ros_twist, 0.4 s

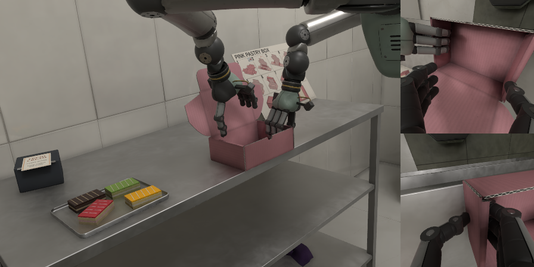R 496 -73 832, 11 24 -96, 3 97 25, 2, tips 0 -3 140, 23 17 146, 0 17 147, -23 18 147. L 535 78 932, 11 -47 -88, -2 88 -47, 113, tips 0 73 141, 23 -58 147, 0 -58 147, -23 -58 147. Base. Camera -222 850 1214, 74 -61 -29, -66 -75 -10

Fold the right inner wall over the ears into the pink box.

right_twist: {linear: {x: 0.077, y: 0.068, z: 0.002}, angular: {x: 0.00, y: 0.00, z: 0.00}}
right_gripper: {position: 0.000}
right_thumb: {thumb_x: 0.000, thumb_y: 0.000, thumb_z: 0.000}
right_index: {index_x: 0.000, index_y: 0.000, index_z: 0.000}
right_middle: {middle_x: 0.000, middle_y: 0.003, middle_z: 0.001}
right_ring: {ring_x: 0.000, ring_y: 0.004, ring_z: 0.002}
left_twist: {linear: {x: 0.061, y: 0.081, z: 0.091}, angular: {x: -0.78, y: 0.10, z: 0.06}}
left_gripper: {position: 0.125}
left_thumb: {thumb_x: 0.000, thumb_y: -0.020, thumb_z: 0.013}
left_index: {index_x: 0.000, index_y: -0.018, index_z: 0.000}
left_middle: {middle_x: 0.000, middle_y: -0.020, middle_z: 0.001}
left_ring: {ring_x: 0.000, ring_y: -0.019, ring_z: 0.001}
cmd_vel: {linear: {x: 0.000, y: 0.000}, angular: {z: -0.002}}
